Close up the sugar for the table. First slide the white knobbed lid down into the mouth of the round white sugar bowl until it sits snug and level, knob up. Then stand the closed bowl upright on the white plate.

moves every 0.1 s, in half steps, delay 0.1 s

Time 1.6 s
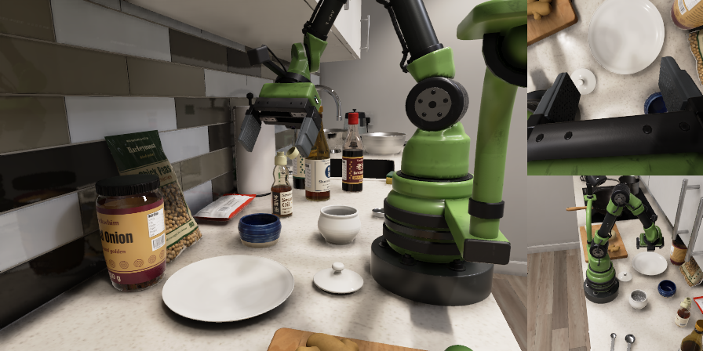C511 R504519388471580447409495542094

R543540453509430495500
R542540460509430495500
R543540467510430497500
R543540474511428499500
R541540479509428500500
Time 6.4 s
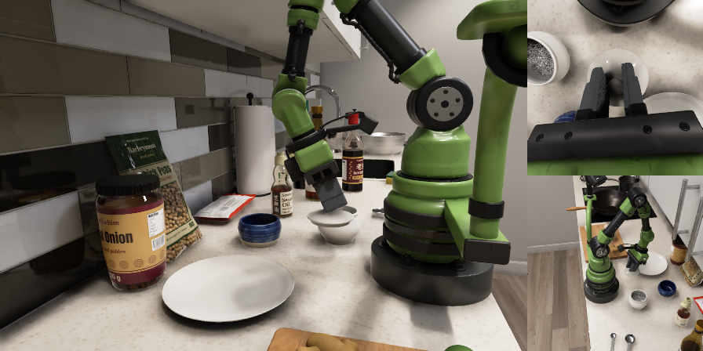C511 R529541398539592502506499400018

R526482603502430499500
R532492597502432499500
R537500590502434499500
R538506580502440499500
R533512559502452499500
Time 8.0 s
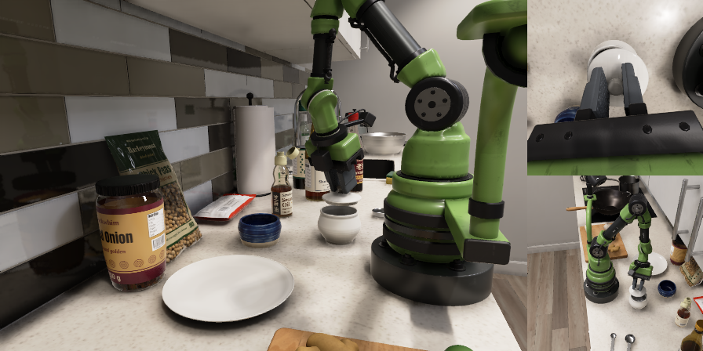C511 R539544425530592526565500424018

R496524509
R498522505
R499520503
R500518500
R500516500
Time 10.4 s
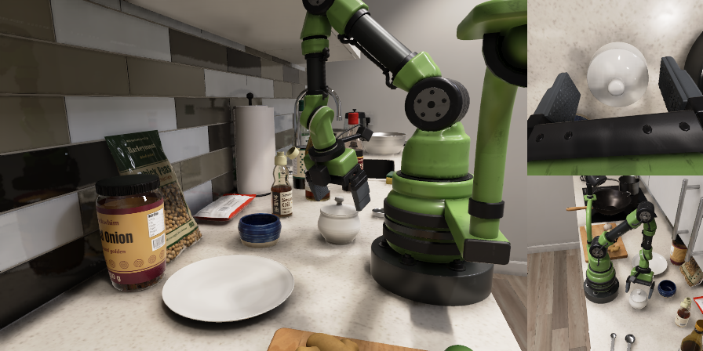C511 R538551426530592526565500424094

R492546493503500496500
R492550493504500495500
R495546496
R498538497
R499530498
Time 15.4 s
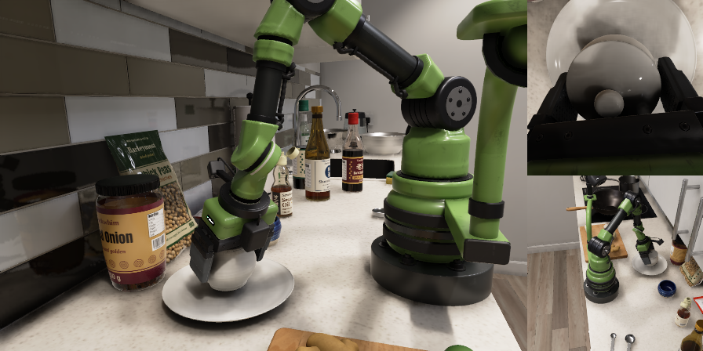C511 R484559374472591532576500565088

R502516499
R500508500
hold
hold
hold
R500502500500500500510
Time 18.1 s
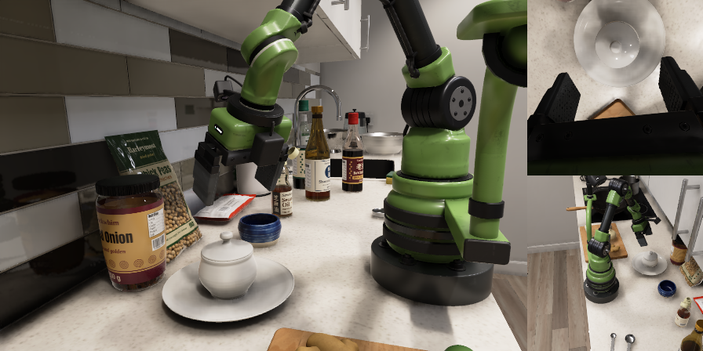C511 R489528369472591532576500565094

hold
hold
hold
hold
hold
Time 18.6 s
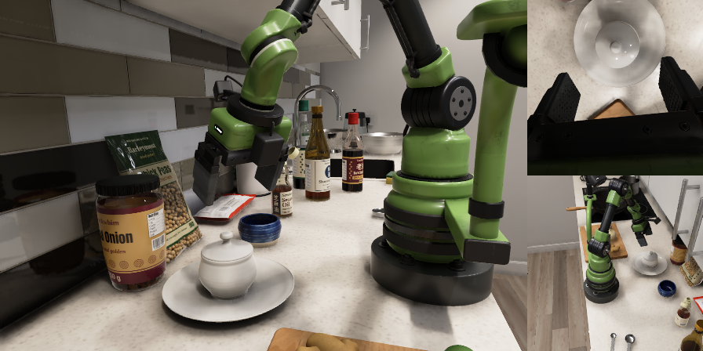C511 R489528369472591532576500565094

done
